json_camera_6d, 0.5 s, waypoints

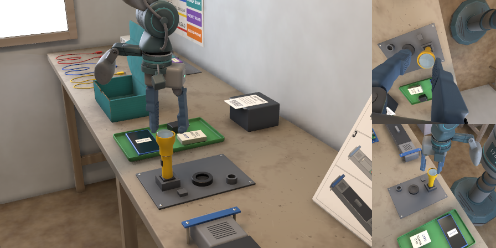R -65 5 1049, -2 91 41, -98 -10 17, 50. Camera 590, -2 -91 -41
{"arm": {"position": [-0.065, 0.005, 1.049], "rotation": [-0.197, 0.399, -0.896, -0.980, -0.102, 0.170], "gripper": 0.050}}

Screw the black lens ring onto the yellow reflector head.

{"arm": {"position": [-0.059, 0.009, 1.055], "rotation": [-0.197, 0.398, -0.896, -0.980, -0.061, 0.188], "gripper": 0.050}}
